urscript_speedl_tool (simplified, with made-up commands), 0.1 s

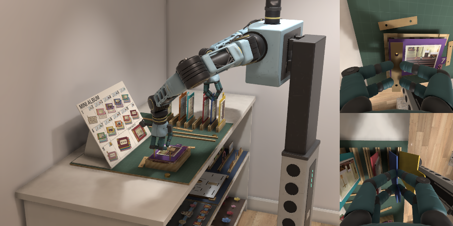R 223 679 2280, 18 98 -7, 92 -19 -35, 0, tips 19 -6 129, 19 6 131, -19 6 131, -19 -6 130. L -34 758 1790, 6 98 17, 35 -17 92, 10, tips 19 13 109, 19 -13 109, -19 -13 108, -19 13 109. Base. Camera 1669, 0 32 95, 100 0 0

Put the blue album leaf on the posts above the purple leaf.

right: speedl(in_tool([0.000, 0.000, 0.000, 0.00, 0.00, 0.00]), a=5)
right: rq_move(254)
right: set_thumb([0.000, 0.000, 0.000])
right: set_index([0.000, 0.000, 0.000])
right: set_middle([0.000, 0.000, 0.000])
right: set_ring([0.000, 0.000, 0.000])
left: speedl(in_tool([-0.005, -0.003, 0.015, 0.00, 0.00, 0.00]), a=5)
left: rq_move(242)
left: set_thumb([0.000, 0.000, 0.000])
left: set_index([0.000, 0.000, 0.000])
left: set_middle([0.000, 0.000, 0.000])
left: set_ring([0.000, 0.000, 0.000])
set_base([0.000, 0.000, 0.00])
